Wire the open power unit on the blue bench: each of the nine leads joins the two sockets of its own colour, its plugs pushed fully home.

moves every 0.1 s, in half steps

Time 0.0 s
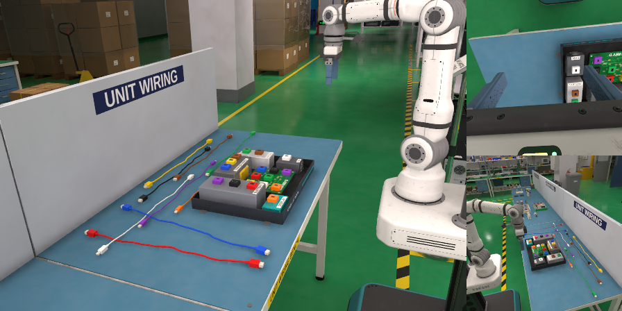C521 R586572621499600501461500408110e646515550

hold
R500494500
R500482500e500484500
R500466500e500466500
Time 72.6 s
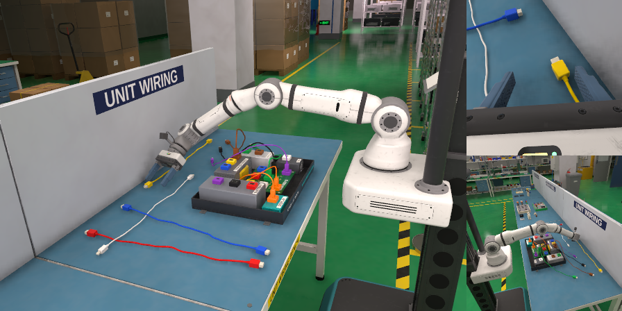C521 R418652582447556436426507567085e527576592

R500506500501502502460
R500500500501500502460
R504500498500500500460
R506500498500500500460
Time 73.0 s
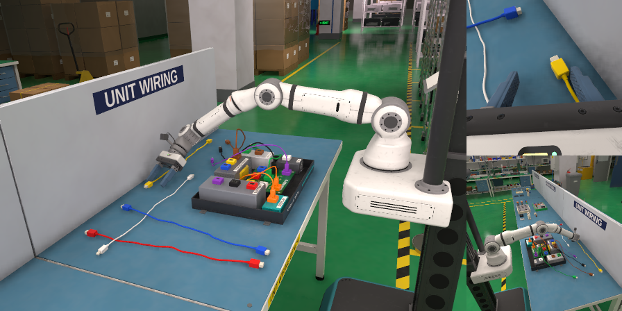C521 R418652582447556437427507567068e527576593

R507500497500500500465
R508498494
R509498496
R509500496
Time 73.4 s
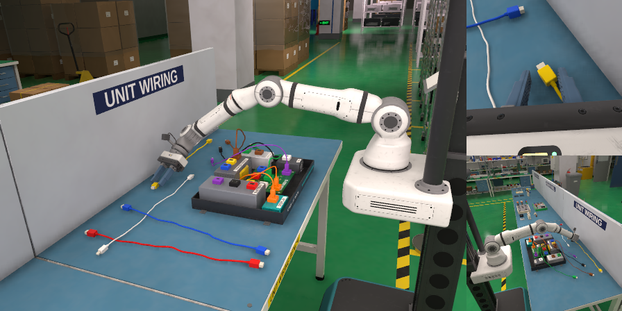C521 R419652581447556437426507567038e527574592

R509500496
hold
R504496498
R503490501503498501500
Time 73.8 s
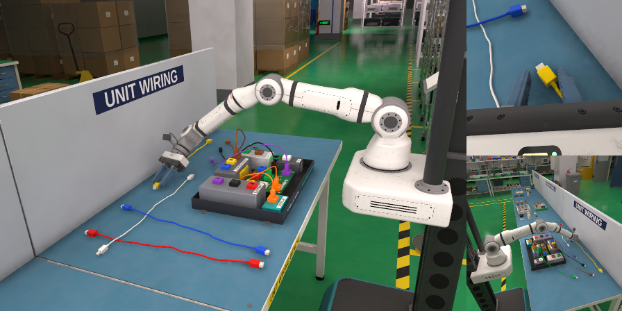C521 R421652580447556437426507567038e527572592

R502482504503496503500
R501480508504494505500
R501480513504492505500
R501478517504492505500
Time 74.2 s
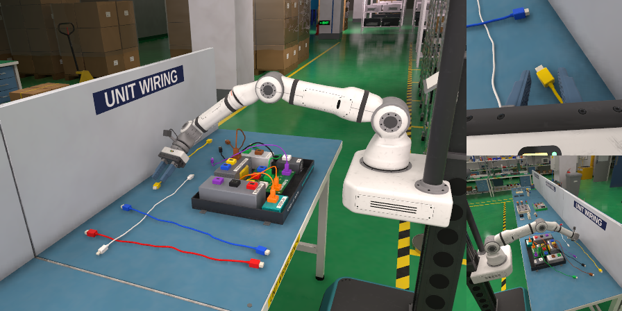C521 R421648582448557436423502564038e528570593

R499478520504494505500
R499486513
R500496506501498502500
R500500500
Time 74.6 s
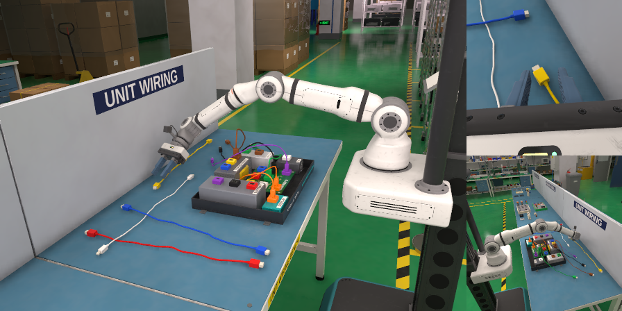C521 R421646585448556436422500562038e529570594

hold
hold
hold
R504510483500482500520
R507520469500464500500
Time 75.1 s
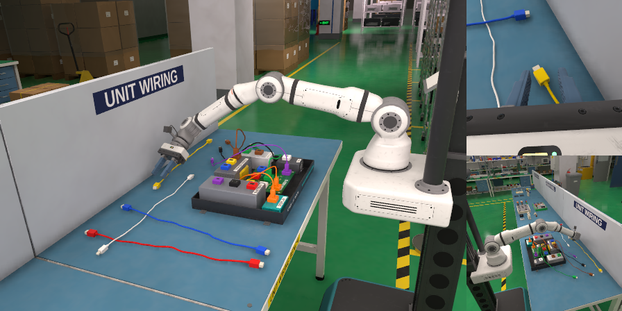C521 R421646584451556434420499559038e528572594

R507532469500466500500
R504532479500478500500
R504526488
R500522494500496500460
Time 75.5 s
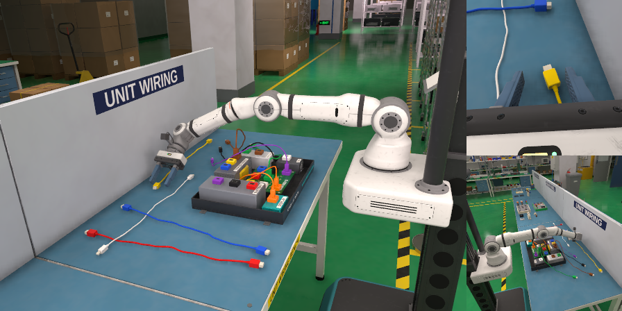C521 R422653579463557426410499544058e526588593

R499512498500500500460
R500504500500500500460
R502502499500500500460
R500502500500500500460
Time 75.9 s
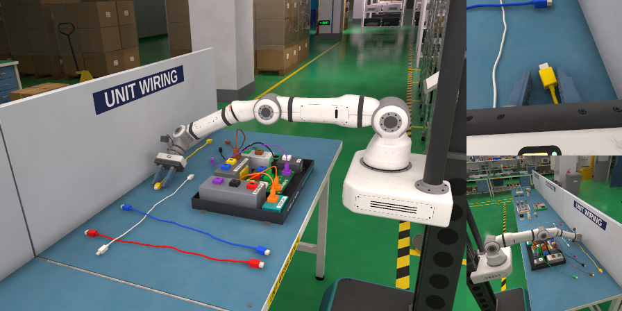C521 R422654579463557426410499544031e526590593

hold
hold
hold
hold
hold
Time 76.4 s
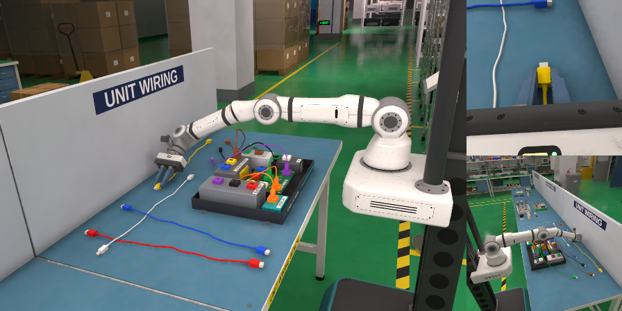C521 R422654579463557426410499544018e526590593

R502468499
R506434500506500498500
R527408498524500490500
R552410496543498478500
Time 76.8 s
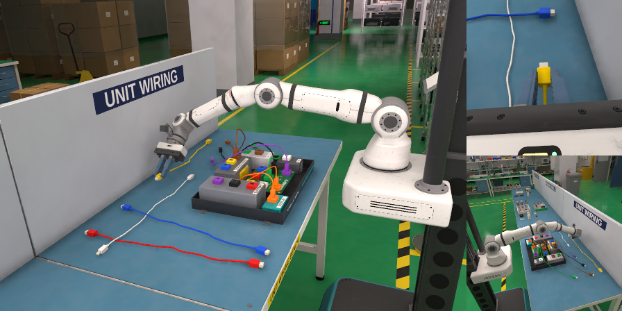C521 R425642578466565432410499544018e527575592

R577414492561496471500
R596422491572496464500
R608430490578496464500
R613438491580496463500
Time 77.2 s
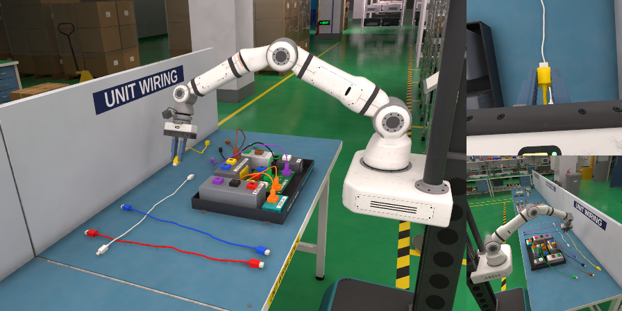C521 R444627576486595471409499542018e536541579

R615446492580494463500
R617448489579496461500
R622452487580496463500
R629456482579498466500
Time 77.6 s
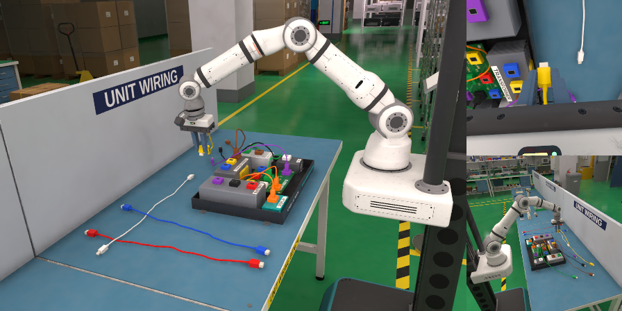C521 R468618574510597524408500539018e546525562

R633468476568498472500
R633482467556498477500
R626508453534498484500
R613532439
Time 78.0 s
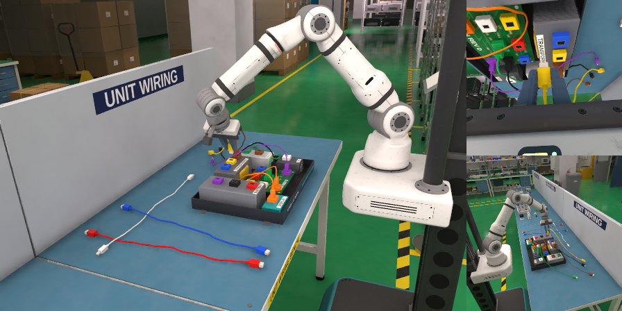C521 R493616566522582553408500538018e555516549

R586566447
R561594469
R535600496
R521582513
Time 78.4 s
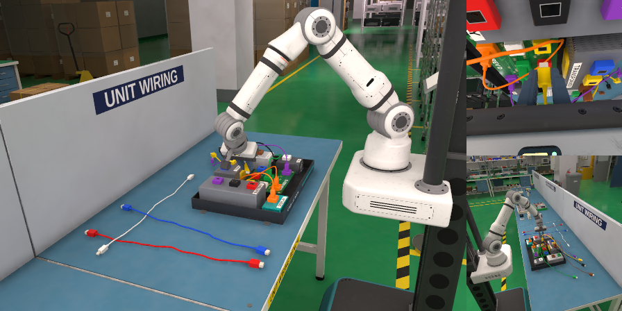C521 R504633561523581554408501539018e554518544

R511548515
R504520509
hold
hold
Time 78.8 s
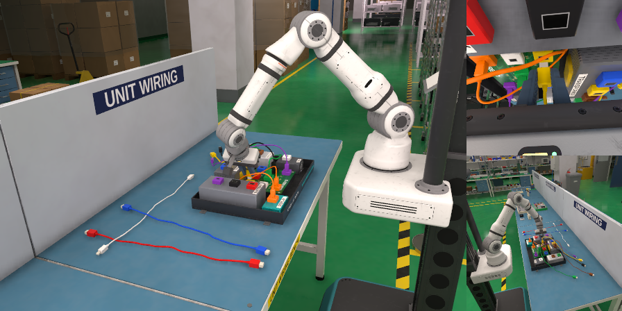C521 R505638563523581553408501539018e551520545

hold
hold
hold
hold
R500506500
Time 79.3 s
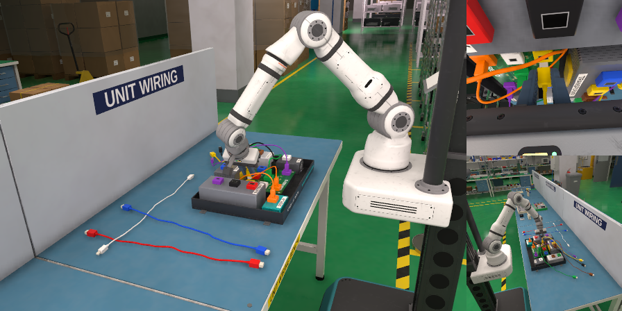C521 R505638563523582553408501539018e552520545

R500514500
R500518500
R500516500
R502516499
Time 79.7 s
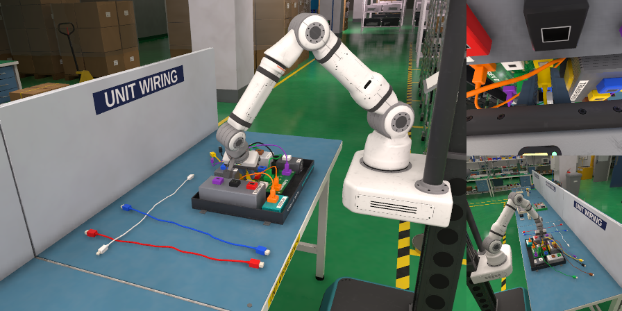C521 R505640563523582553408500539018e550522545

R500516500
R500514500
hold
hold
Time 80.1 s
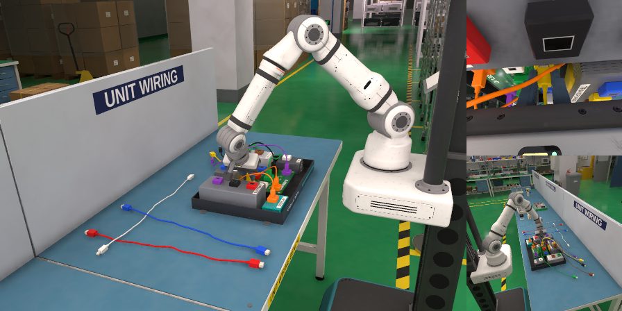C521 R505642563523581554408500539018e549523544

R500516500
R500524500
R500524500
R500516500498500501500
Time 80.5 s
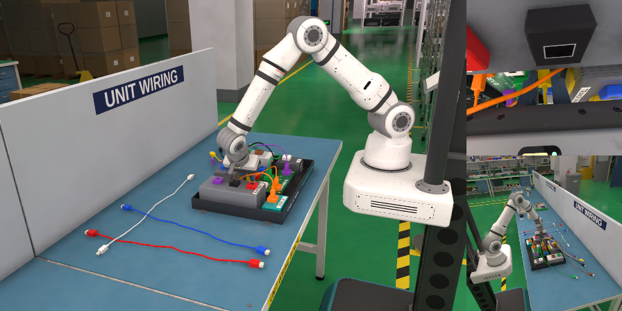C521 R505643563523581554408500539018e548524544

R500510500
R500504500
R500502500
hold
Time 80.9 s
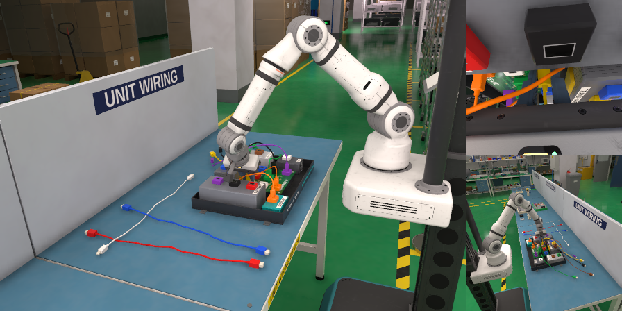C521 R505643563523581554408500539018e549523544

hold
R500502500500500500512
hold
hold
hold
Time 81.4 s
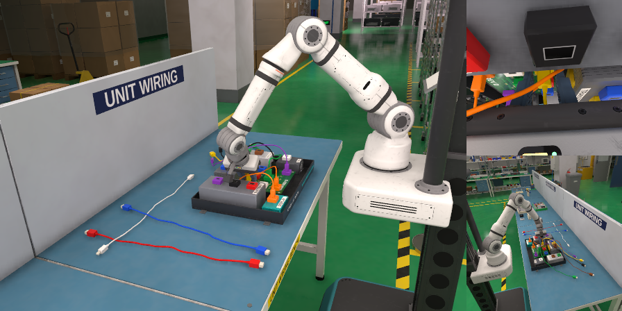C521 R505643563523581554408500539030e549523544

R496486491499496503500
R488460475496486506500
R479432463493468505500
R474416463492444497500
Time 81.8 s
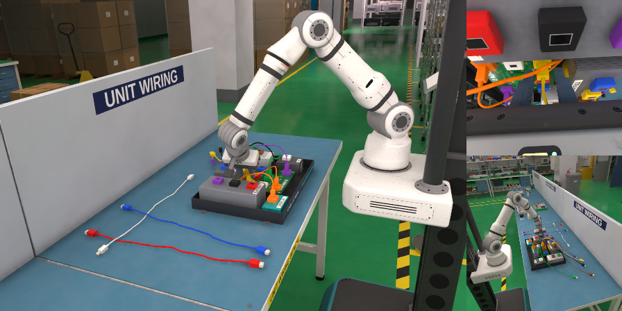C521 R503636559515583554404498529030e554518543

R473410470493428488505
R472408479496422484500
R465412484499420483508
R451420486504420483500
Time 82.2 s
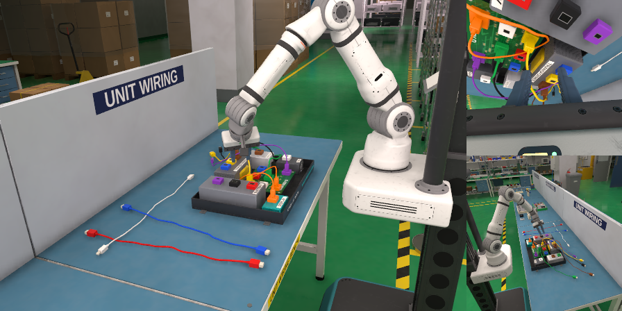C521 R497618554494584554403508477038e567508543

R436436485510420481500
R422456484513422479500
R416472480517422478500
R414484479521424476500
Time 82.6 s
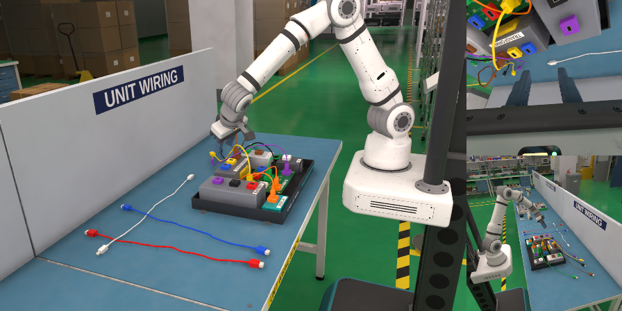C521 R485608551478582552426521436038e569507543

R414490481524424475500
R417494482528426473500
R417496482531428475500
R418498479532428474500
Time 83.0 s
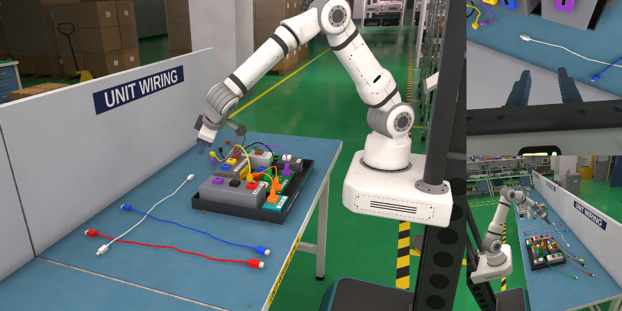C521 R466606547464578552479547414038e562512541

R419498481535430475500
R419498481536430477500
R419498481538432476500
R419496481540432477500
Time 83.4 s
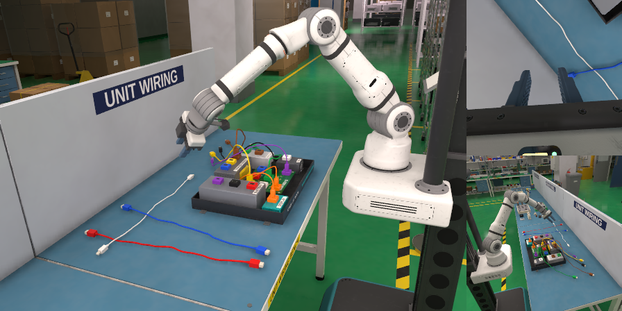C521 R451606543454573550522565427038e554519539

R416498480544434476500
R416500480547434477500
R416506480547436478500
R418512479549438478500
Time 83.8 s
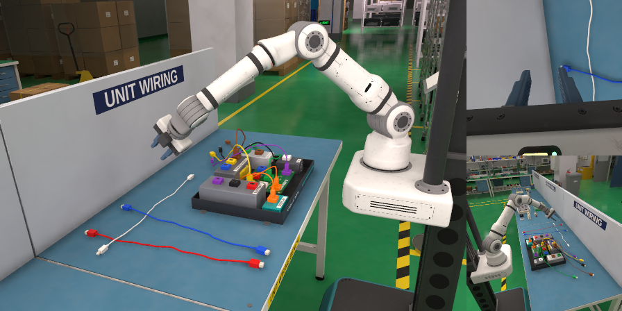C521 R432606539442565548562574474038e547528537

R421520481551440477500
R425534481553442476500
R438550486555444475500
R455564490555446471500
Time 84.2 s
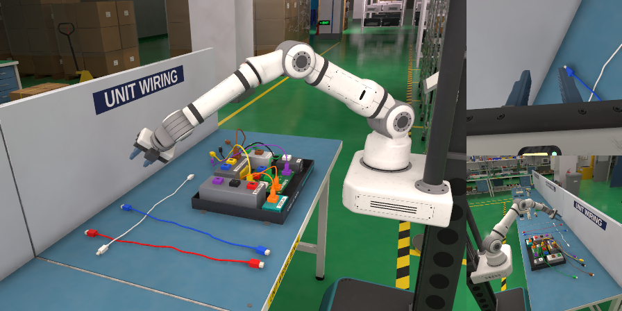C521 R418612535434559546574561528038e538541534

R469574493554446469500
R478582498555448467500
R480588504555450467500
R477590507554454469500
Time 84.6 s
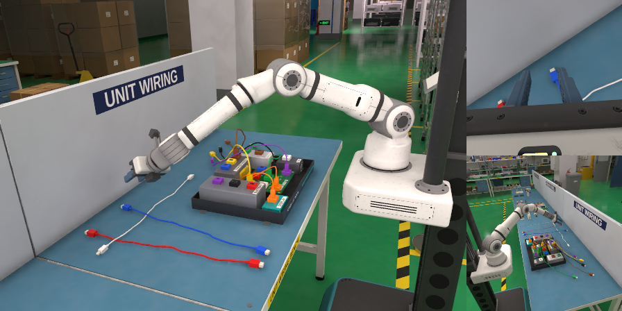C521 R412628535431558544566525571038e532553533

R474584511542464476500
R475572512526478485500
R481548512512490493500
R490524506504496498500
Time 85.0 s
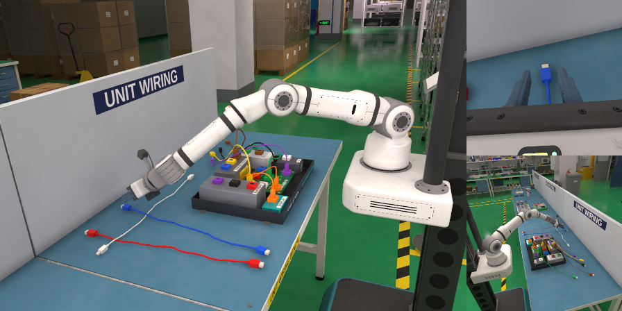C521 R407642537430557544554501584038e527566534

hold
hold
hold
R490514508500498500494
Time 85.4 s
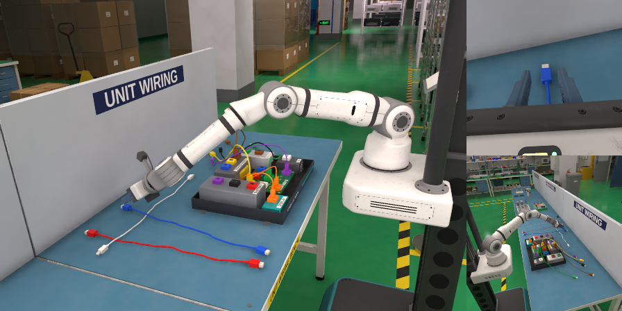C521 R406644537430557543553500585038e527567534

R478528515
R475542519500498500500
R481542512498498501500
R490534506
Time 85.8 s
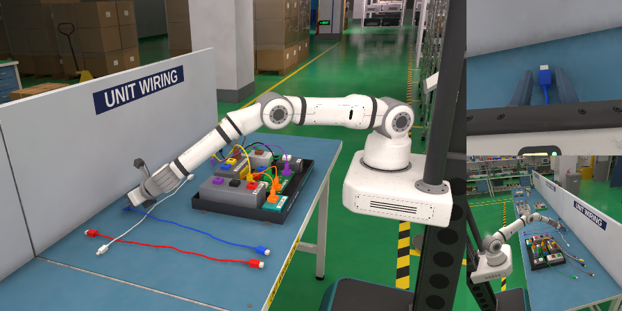C521 R402652540429557542552501586032e524576536

R495526504
R498514501
R500504500
hold
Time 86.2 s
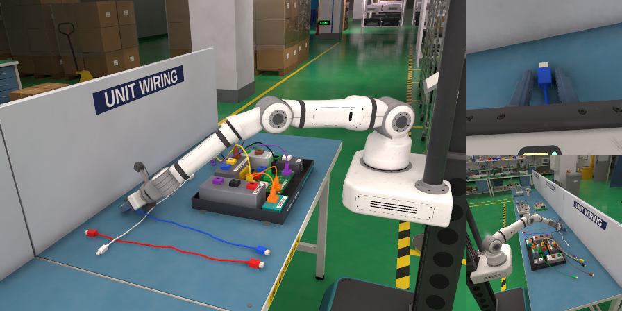C521 R402654541429557542552501586032e524579536

R500502500500500500468
hold
hold
hold
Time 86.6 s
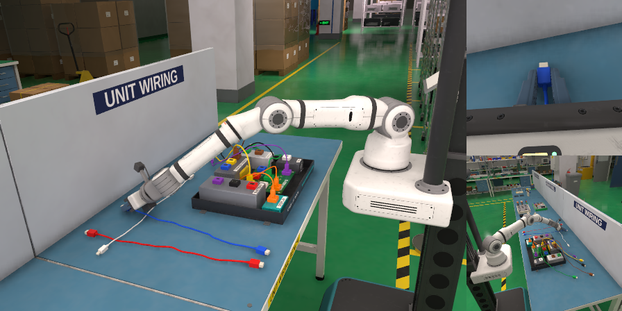C521 R402654541429557542552501586018e524579536

hold
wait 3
R501470502495504504500
R503438503489512509500
R516418507473528518500
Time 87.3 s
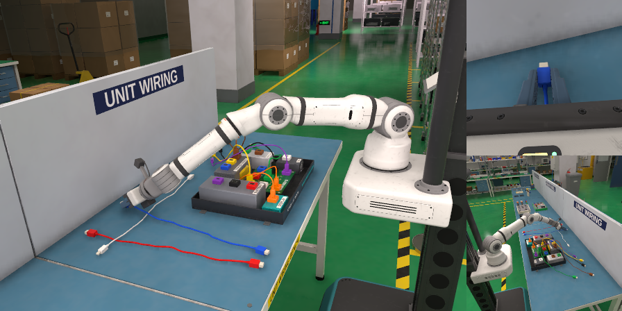C521 R402649541429556543554505584018e524574536

R531430511457544522500
R542444517450554525500
R549454519450558525500
R554462521452560524500
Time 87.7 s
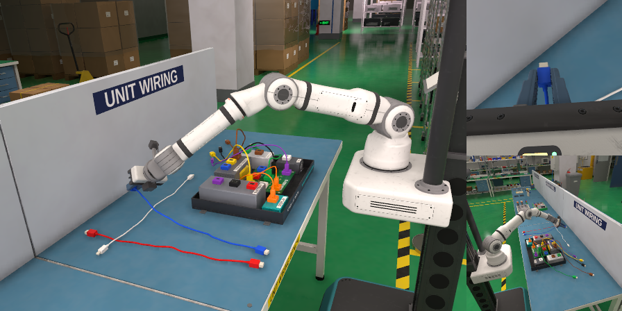C521 R409637544434559547574539554018e528560537

R554468521452560524500
R555474523452562526500
R555478523455562527500
R554482521457564526500
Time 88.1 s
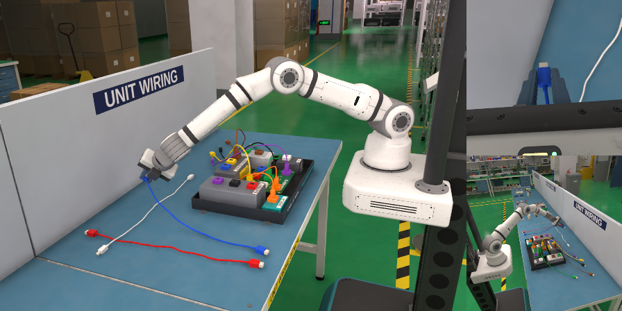C521 R420631548444564552577564504018e532549538

R554482521459564527500
R554482521462566529500
R554484521463566530500
R553486519465566530500
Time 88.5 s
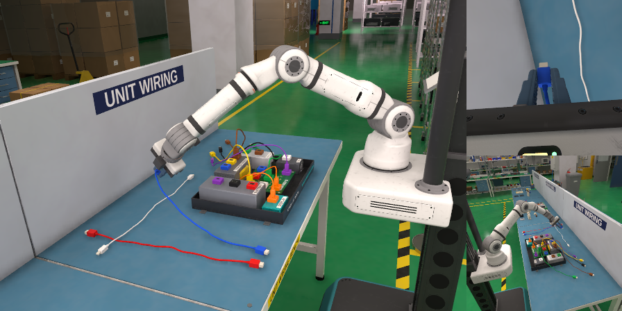C521 R431628552455569556553571455018e536542539

R553484519467566531500
R551484520470568532500
R551484520470570532500
R551484520472570531500
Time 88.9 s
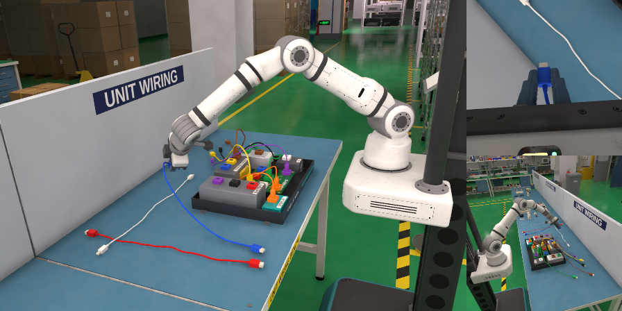C521 R442625556466574559509564424018e539535541

R553484519474570532500
R553484517477570533500
R553484517479572532500
R553484519481572532500
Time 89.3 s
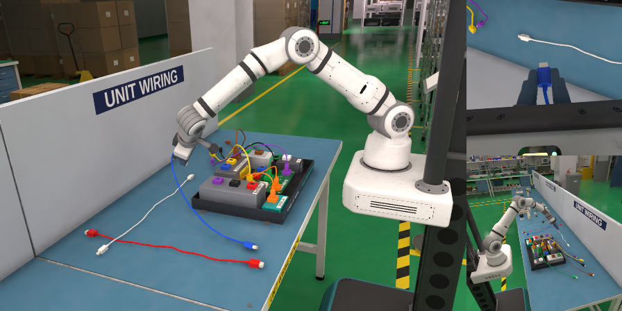C521 R452622560478578559457547423018e543530543

R555484519482572531500
R555484519485572532500
R556484520487574531500
R558486521489576531500
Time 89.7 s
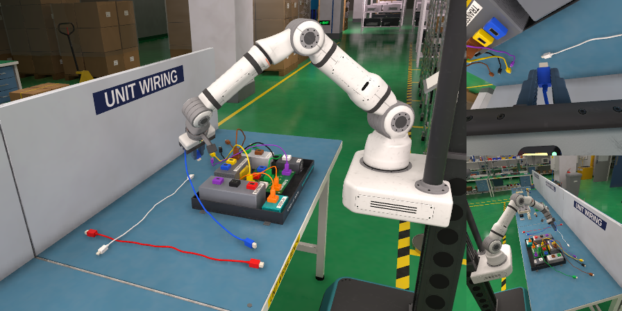C521 R463619564491581558416525452018e547524546

R559488523491576530500
R564494524494576528500
R563500528497576525500
R560514531499574520500
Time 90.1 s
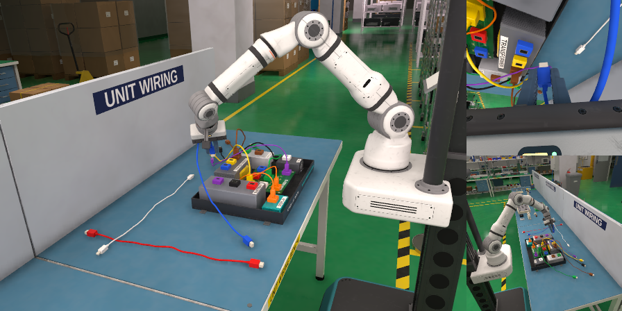C521 R476618569505583555400505501018e551520549

R554526532502570516500
R540542529505552507500
R525546524504530498500
R511534515501512497500
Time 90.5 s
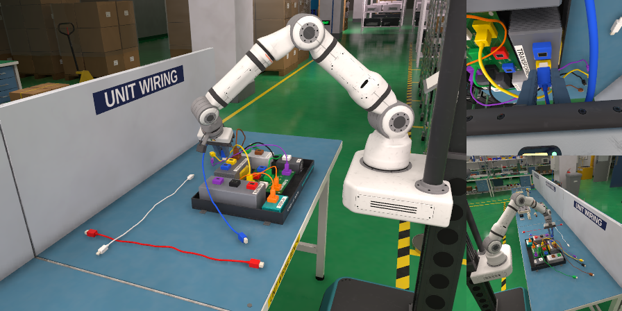C521 R484625574520583553407499537018e548523552

hold
R503500501500500500500
hold
hold
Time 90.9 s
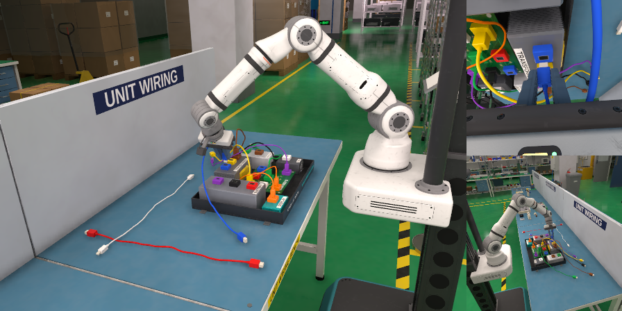C521 R485627575521583552408499539018e547524553

R499506498
R499512498
R500516500
R500516500
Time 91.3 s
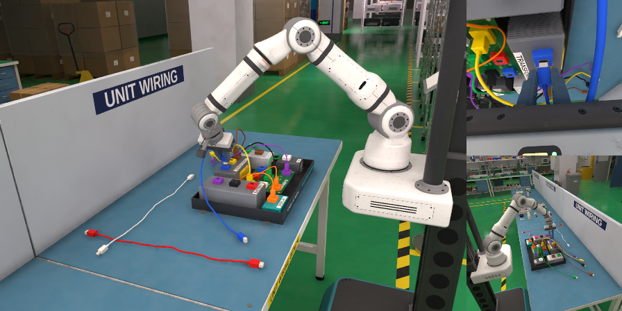C521 R485628575521582552408499539018e546525552

R500516500
R500514500
R500512500
hold
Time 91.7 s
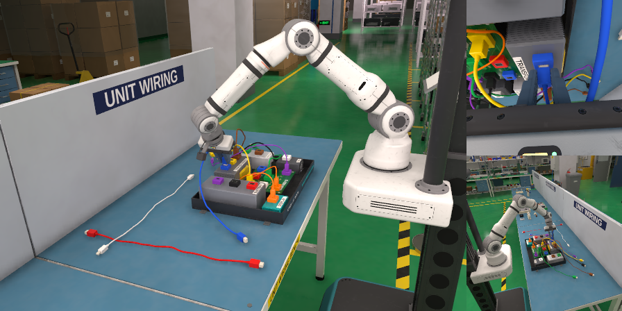C521 R485630575521582553408499539018e545526552

hold
R500516500
R500524500
R500524500
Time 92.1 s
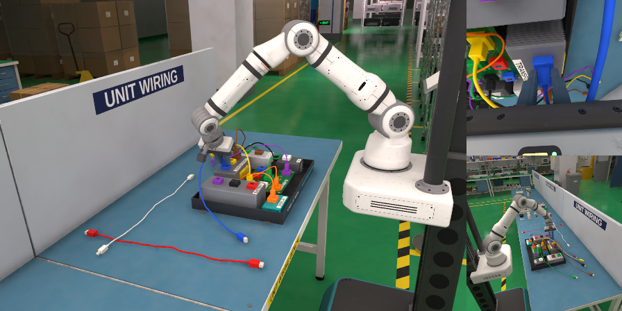C521 R485632575521582553408499539018e544526552

R500516500
R500510500
R500504500
R500502500
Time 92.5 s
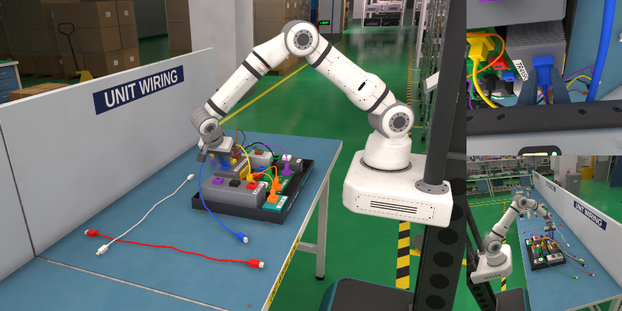C521 R485632575522582553408499539018e544526552

hold
hold
R500502500500500500512
hold
hold
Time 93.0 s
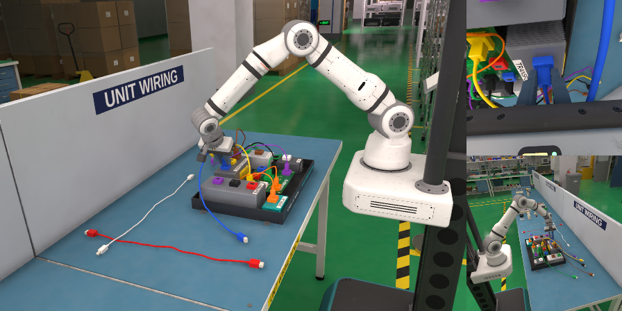C521 R485632575522582553408499539023e544526552

hold
hold
hold
R494484492498494501500
R486458476497486503500
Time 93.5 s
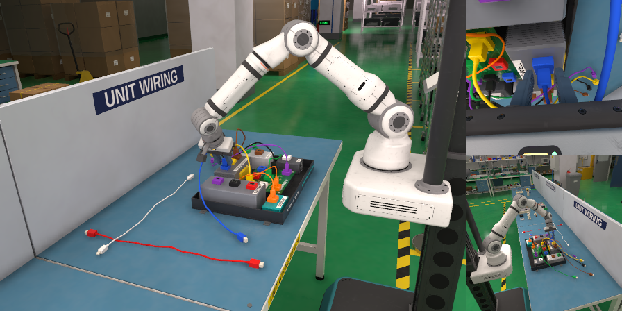C521 R485632575521582553408499539030e545526552

R481430464497470497500
R479414463496448484500
R480408473497430471508
R482404488498426464500
